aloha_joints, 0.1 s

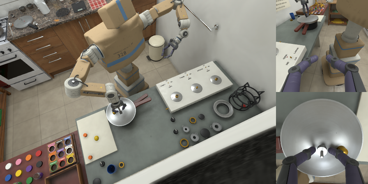R joints 116 48 -128 115 -66 7 -99, 349 -342 931, 0 0 -100, -31 -95 0, 30, tips 0 -24 146, 0 23 146. L joints -50 101 30 119 -33 45 132, 265 252 1005, -10 -84 -53, -99 12 0, 18, tips 0 18 146, 0 -17 147. Torso joints 527. Base. Camera 793 -440 1970, -39 26 -88, 68 73 -8
[-0.871, 1.758, 0.519, 2.078, -0.574, 0.781, 2.305, 0.15, 0.000, 0.018, 0.146, 0.000, -0.017, 0.147, 2.020, 0.843, -2.231, 2.010, -1.156, 0.121, -1.726, 0.24, 0.000, -0.024, 0.146, 0.000, 0.023, 0.146, 0.527, 0.000, 0.000, 0.000]

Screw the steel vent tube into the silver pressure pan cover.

[-0.871, 1.758, 0.519, 2.078, -0.574, 0.781, 2.305, 0.14, 0.000, 0.018, 0.146, 0.000, -0.017, 0.147, 2.023, 0.843, -2.235, 2.013, -1.154, 0.121, -1.828, 0.24, 0.000, -0.023, 0.146, 0.000, 0.023, 0.147, 0.527, 0.000, 0.000, 0.000]
